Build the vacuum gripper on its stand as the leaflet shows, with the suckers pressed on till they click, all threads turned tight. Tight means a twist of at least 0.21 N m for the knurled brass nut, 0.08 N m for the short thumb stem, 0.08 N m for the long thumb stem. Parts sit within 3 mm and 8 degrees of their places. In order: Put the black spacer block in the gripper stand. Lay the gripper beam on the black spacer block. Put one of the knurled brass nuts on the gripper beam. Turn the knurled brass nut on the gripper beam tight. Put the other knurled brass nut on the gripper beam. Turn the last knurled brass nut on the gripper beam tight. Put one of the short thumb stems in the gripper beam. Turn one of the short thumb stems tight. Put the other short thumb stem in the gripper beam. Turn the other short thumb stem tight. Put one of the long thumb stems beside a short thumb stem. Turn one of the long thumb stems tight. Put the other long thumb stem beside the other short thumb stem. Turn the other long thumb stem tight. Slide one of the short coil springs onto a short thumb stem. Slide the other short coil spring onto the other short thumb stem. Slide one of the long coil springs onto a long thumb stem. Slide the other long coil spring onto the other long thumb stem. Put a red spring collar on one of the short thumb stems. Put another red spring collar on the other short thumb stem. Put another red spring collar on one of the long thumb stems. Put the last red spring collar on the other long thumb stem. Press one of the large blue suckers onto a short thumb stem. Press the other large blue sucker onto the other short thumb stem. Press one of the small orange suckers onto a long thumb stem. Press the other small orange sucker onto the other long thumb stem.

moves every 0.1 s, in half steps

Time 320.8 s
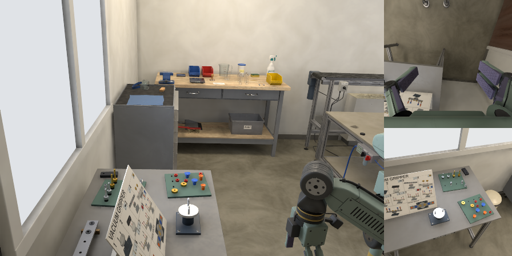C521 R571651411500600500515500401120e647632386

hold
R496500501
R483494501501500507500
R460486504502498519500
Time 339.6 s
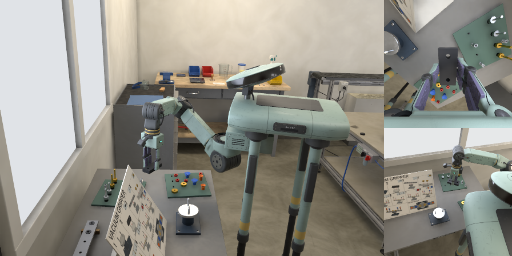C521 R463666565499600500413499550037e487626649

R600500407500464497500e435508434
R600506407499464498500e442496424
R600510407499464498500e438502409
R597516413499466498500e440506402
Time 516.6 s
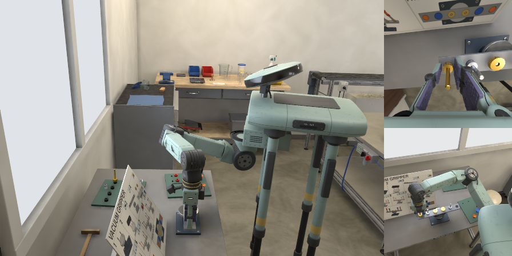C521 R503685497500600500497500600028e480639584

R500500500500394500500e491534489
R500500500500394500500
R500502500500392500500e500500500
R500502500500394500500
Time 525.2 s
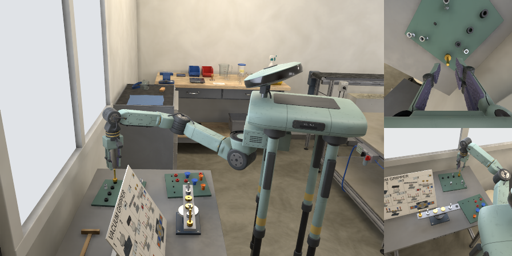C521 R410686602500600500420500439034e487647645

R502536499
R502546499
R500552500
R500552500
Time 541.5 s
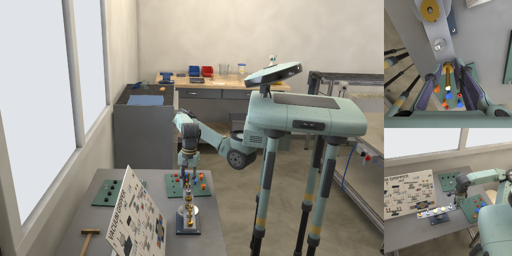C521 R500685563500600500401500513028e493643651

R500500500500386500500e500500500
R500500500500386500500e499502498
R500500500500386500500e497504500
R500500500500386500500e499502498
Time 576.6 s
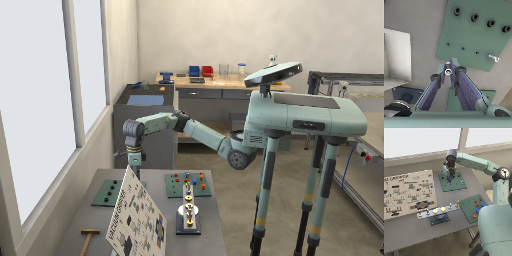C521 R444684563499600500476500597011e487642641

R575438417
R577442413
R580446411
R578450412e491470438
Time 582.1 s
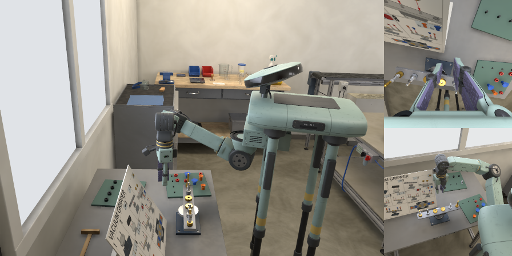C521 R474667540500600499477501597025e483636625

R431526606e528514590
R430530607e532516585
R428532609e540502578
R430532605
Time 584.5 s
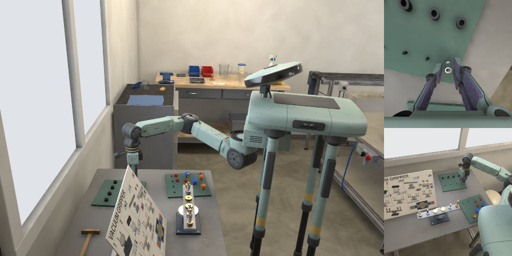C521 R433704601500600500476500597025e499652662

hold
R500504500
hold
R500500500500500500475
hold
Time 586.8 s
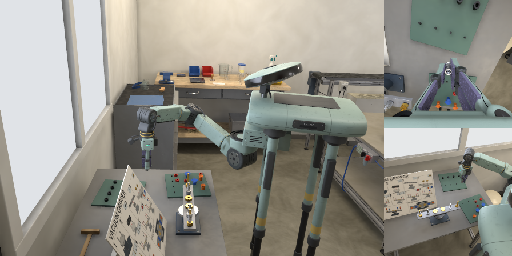C521 R454678589499600500476500597011e504638662

R598446443
R599448441
R602450439
R602454439
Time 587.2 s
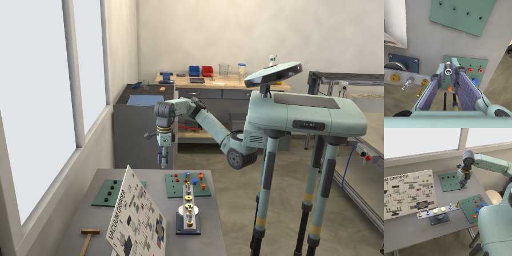C521 R472668579499600500476499597011e507629659

R599458441e499464473
R593466446e479488468
R579474455e475496469
R563484463
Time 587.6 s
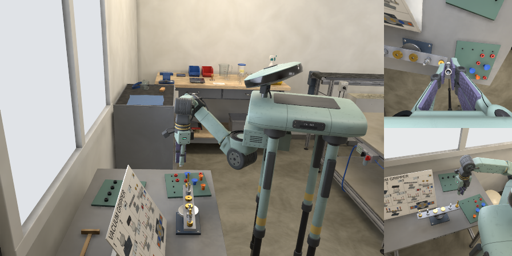C521 R494659567499600500476499597011e504624653

R541492475
R526500484
R512504493
R503502498
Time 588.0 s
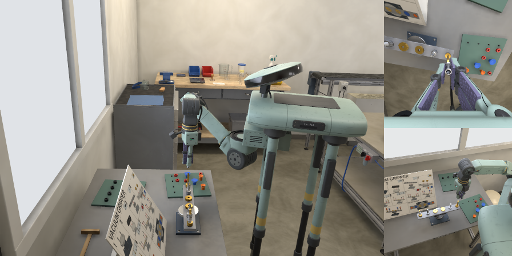C521 R500659563500600500476500597011e504621650

hold
hold
hold
R500518500e482524499
R503534500e469542499
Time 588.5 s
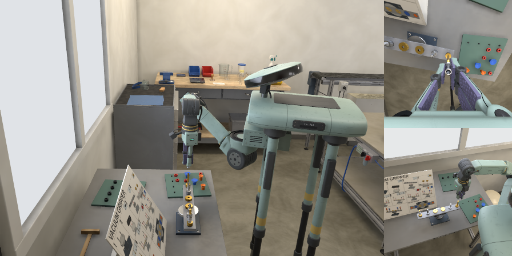C521 R500659563500600500477500597011e503623650

R503538500e474538500
R502534499
R502536499
R500540500
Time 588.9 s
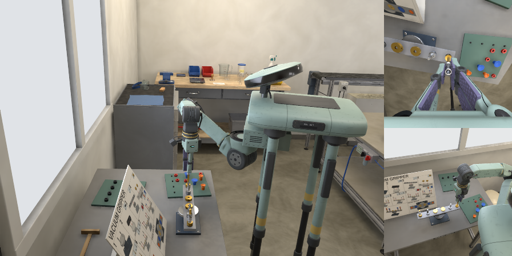C521 R500668563500600500476500597011e499629650

R500548500
R500552500
R500544500
R500530500
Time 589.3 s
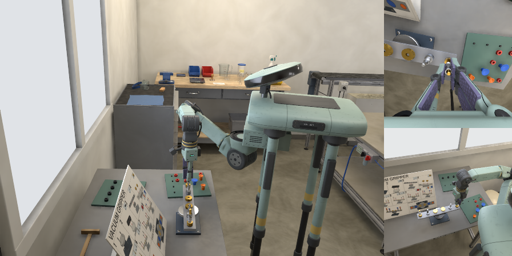C521 R500678563500600500476500597011e498632652

R500516500
hold
R500500500
hold
R500500500500500500511
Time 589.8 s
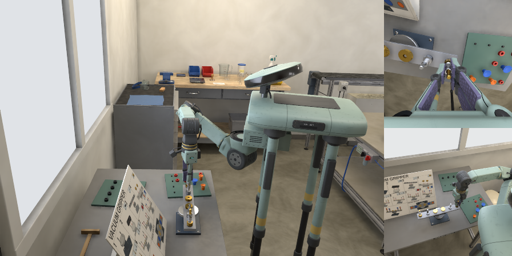C521 R500680563500600500476500597011e498633652

hold
hold
hold
hold
hold
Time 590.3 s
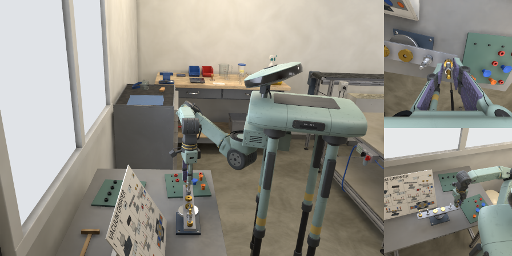C521 R500680563500600500477500597022e498633652

R500488500
R500474500
R500456500e502486493
R500444503500500500506e502486493
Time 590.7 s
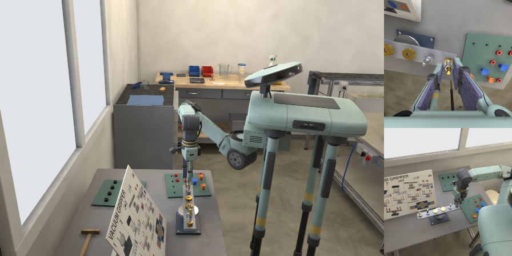C521 R500675563500600500477500597022e498631652

R497446510e507486499
R493460521
R483478547
R476494573
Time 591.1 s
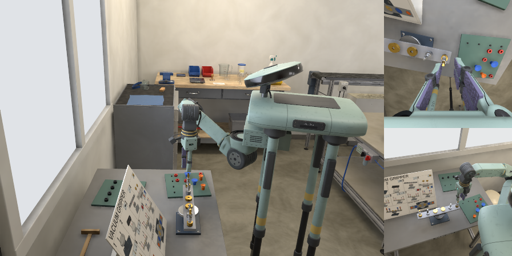C521 R499666568500600500476500597028e501631655

R469512596e558534579
R466526609e579532586
R467540603e588522578
R470550593e589516567
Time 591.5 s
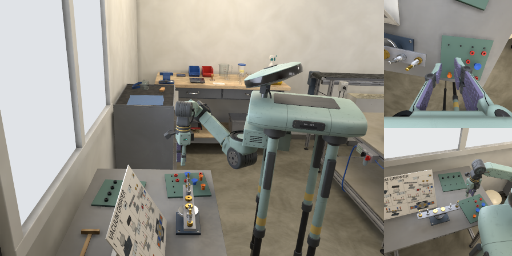C521 R492671589500600499476501597028e516638671

R478556572e574508548
R486554547e545516531
R493540523
R495528509
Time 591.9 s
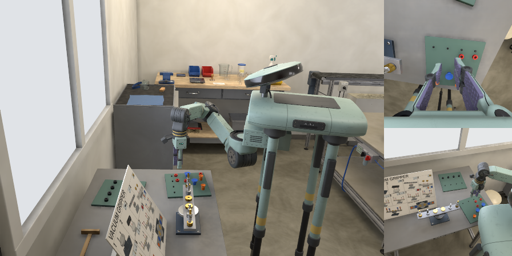C521 R488681600500600499476501597028e526641679

R498512501
hold
hold
R500500500
B499500500
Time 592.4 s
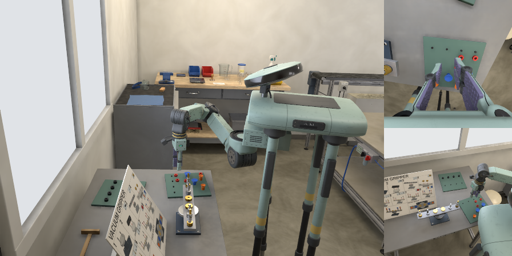C521 R488683600500600500476500597028e526642679

B491499500
B478498500
B462497500
B450496500
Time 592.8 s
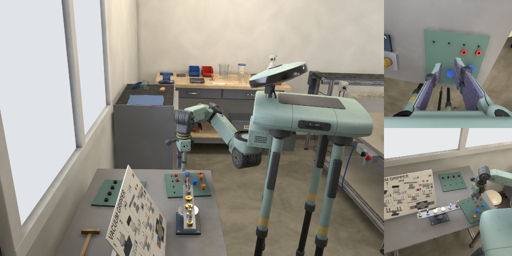C521 R496683599500600500476500597028e534642678

B443496500
B441496500
B444496499
B453496499
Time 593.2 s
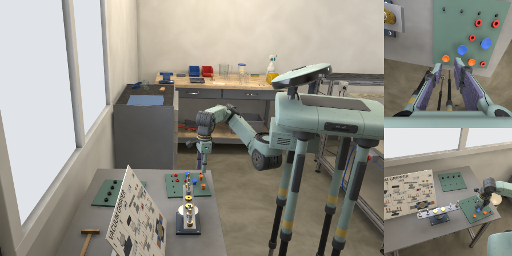C521 R520683595500600500476500597028e558642675

B467497500
B482499500
hold
hold
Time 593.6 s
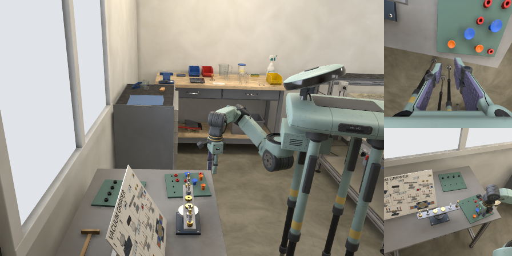C521 R530683594499600500477500597028e568642674

hold
hold
hold
hold
hold
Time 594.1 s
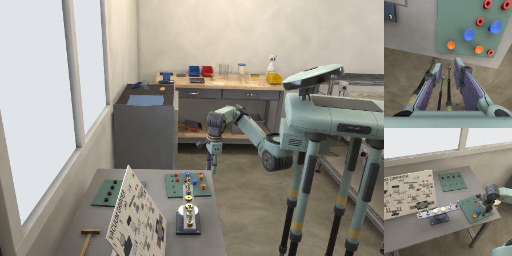C521 R529683594500600500477500597028e567642674

R498494507
R495488517
R487496538e538488513
R480510562e557492521
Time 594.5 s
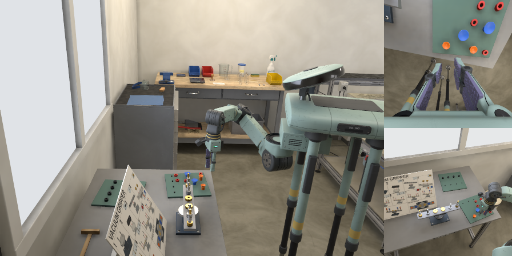C521 R527682600500600500477500597028e571641675

R472526586e561518528
R468540597e568518528
R467550600e564518523
R471550592e548526518
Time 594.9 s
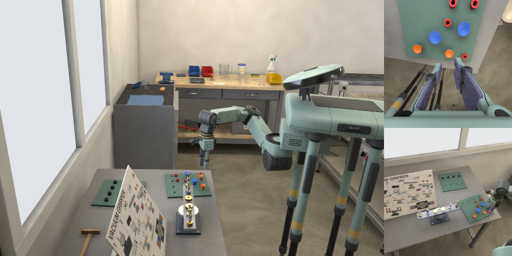C521 R521691619500600499477501597028e584644680

R476548576
R481542556
R489532534
R494522518
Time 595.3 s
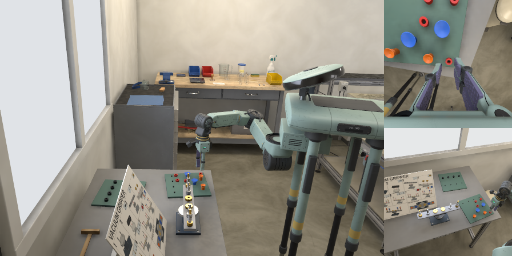C521 R517699630500600499477501597028e589651683

R498512507
hold
R500500500
hold
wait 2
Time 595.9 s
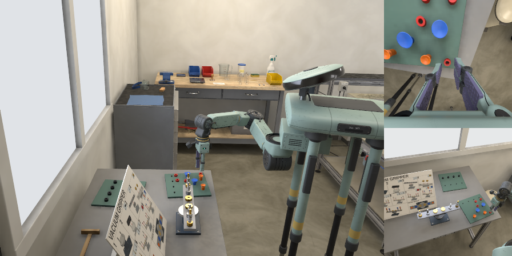C521 R517699630500600500477500597028e590652683

R500510497
R500520497
R500530497
R502534499
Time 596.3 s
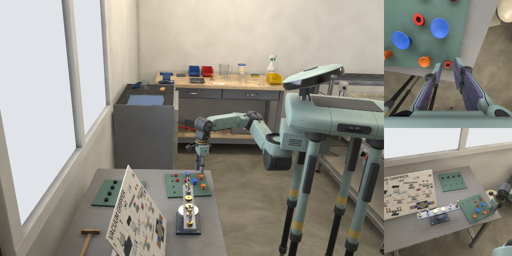C521 R517704630500600500477500597028e589653683

R500528500
R500518500
R500508500
hold
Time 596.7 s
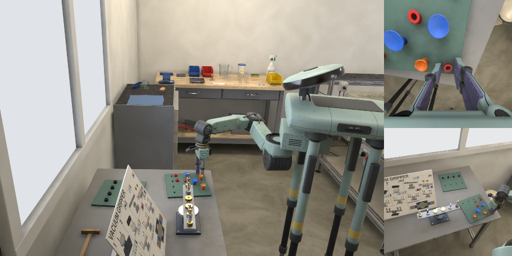C521 R517707630500600500477500597028e589655684

hold
R500500500500500500472
hold
hold
hold
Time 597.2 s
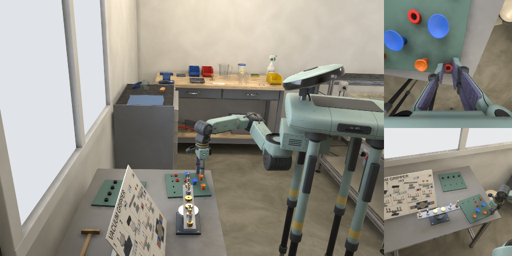C521 R517708630500600500477500597018e589655684

hold
hold
hold
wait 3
R500488500
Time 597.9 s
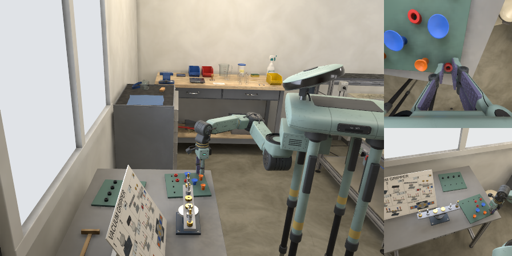C521 R517708630500600500477500597017e589655684

R500474497
R498450488
R496434475
R492422448
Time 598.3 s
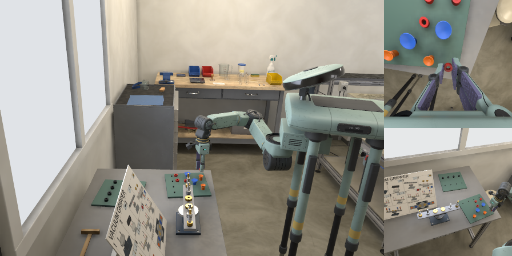C521 R517698628500600500477500597017e588650683

R489418422
R487424403
R485434392
R484444387
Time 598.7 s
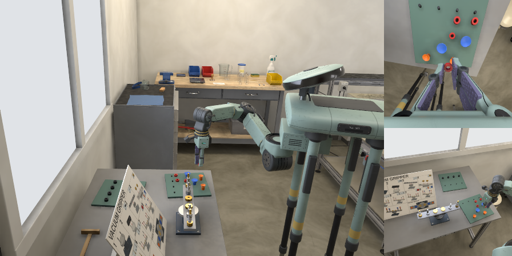C521 R514682609500600501477499597017e574637675

R484448384
R484452380e417456431
R482456378e403482427
R481464380e406490421
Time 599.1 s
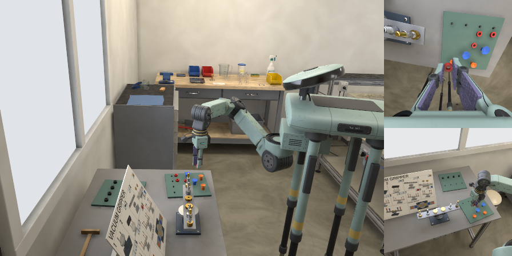C521 R512673587500600501477499597017e556629660

R481466377e406496411
R483468376e415494404
R484470374e429488398
R483474376e442480393
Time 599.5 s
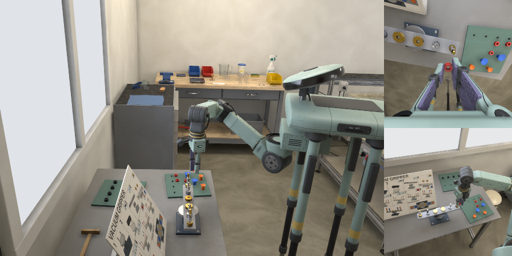C521 R508666562501600500477500597017e538626640

R483478376e440500389
R483482376e445508386
R481490377
R482494381
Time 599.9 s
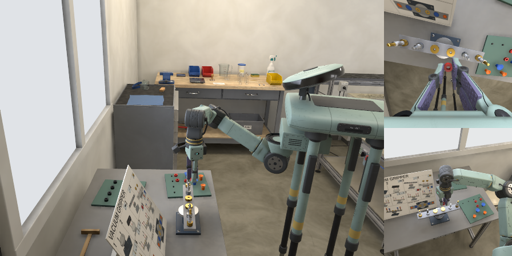C521 R505661535501600500477500597017e527626615

R484500387
R485510407
R488518433
R492520461
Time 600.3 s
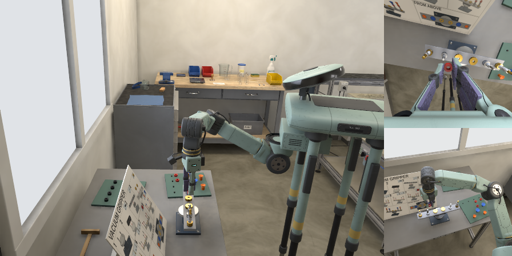C521 R502663512501600501477500597017e525626596

R495520481
hold
hold
hold
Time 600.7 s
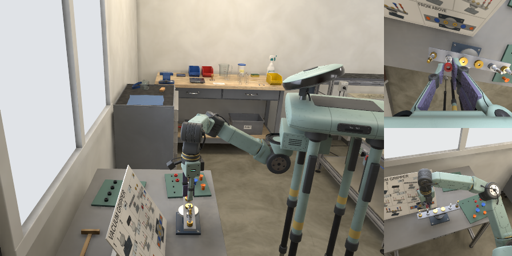C521 R501665509500600500477500597017e524627594

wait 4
R498500501
hold
hold
hold
R504520502
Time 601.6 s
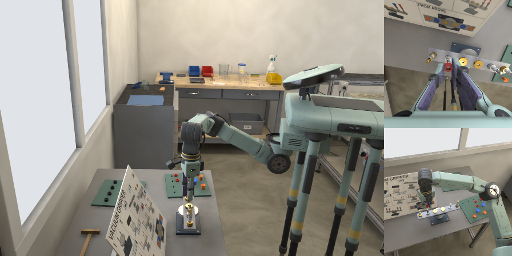C521 R501665510500600500477500597017e524627594

R507540505
R505546503
R500536500
R500530500
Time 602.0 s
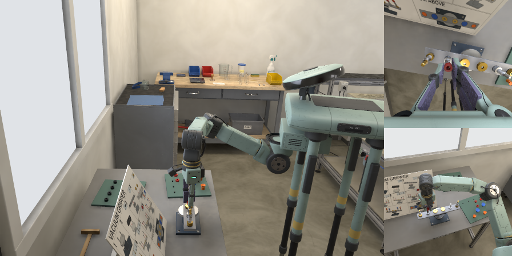C521 R502673510500600500476500597017e523630596

R498532501
R498522501
R498508501
hold
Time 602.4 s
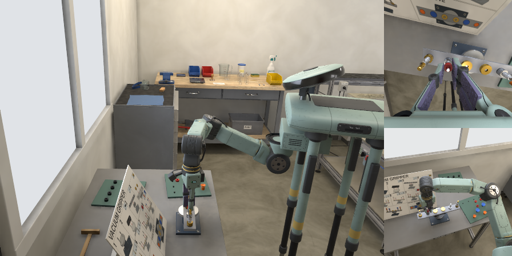C521 R502677510500600500477500597017e522632597

hold
R498500501500500500510
hold
hold
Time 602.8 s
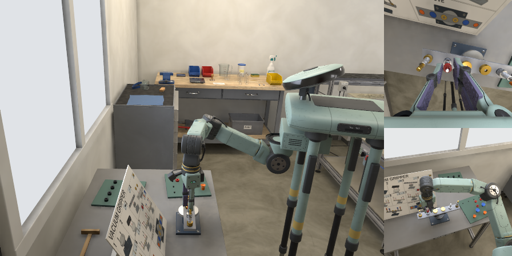C521 R502677511500600500477500597027e522632597

hold
hold
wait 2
R500488500
R500472500
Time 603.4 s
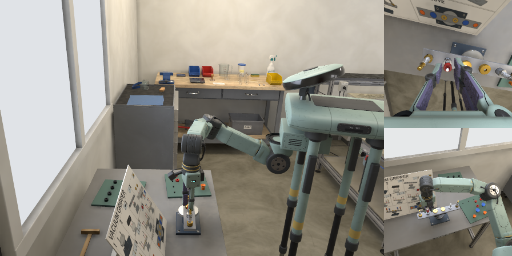C521 R502676510500600500477500597027e522631597

R499452508
R496440521
R492442547
R490452574
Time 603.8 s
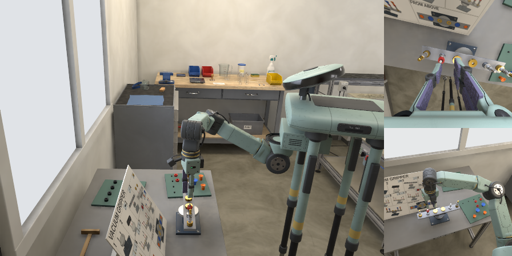C521 R501665515500600500477500597027e525627600

R486468601e513496584
R482484619
R481500630
R482510635
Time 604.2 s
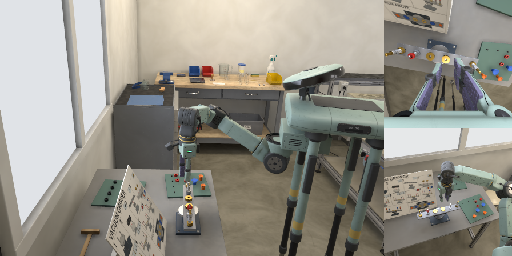C521 R497661542499600499477501597027e528627620

R482520632
R481526630
R481534627
R481540627e538542590
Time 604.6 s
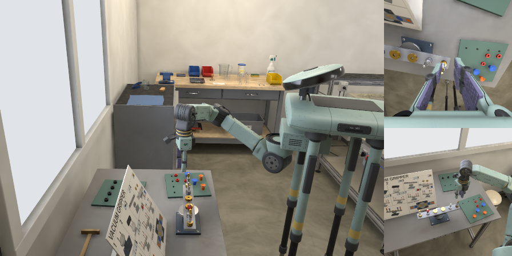C521 R493667569500600499477501597027e536632642

R483546623e539546581
R484550621e547538575
R484558618e561516569
R485564609e559516561
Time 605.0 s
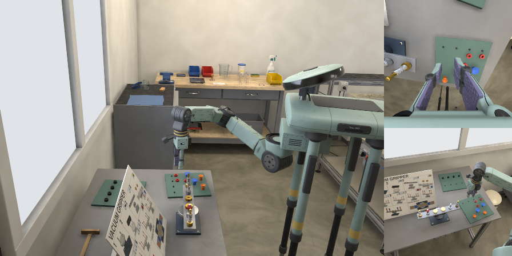C521 R490678594500600499477501597027e546640658

R487572602
R487576590
R491574569
R494566543
